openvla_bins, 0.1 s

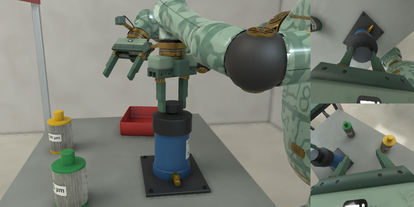R -107 -87 881, -38 83 -41, -85 -14 50, 79. L 41 4 730, 1 96 26, 85 -15 51, 50. Base. Camera 386, -1 -96 -27

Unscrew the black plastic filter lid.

128 128 128 128 128 128 183 128 128 128 128 129 128 148 128 128 128
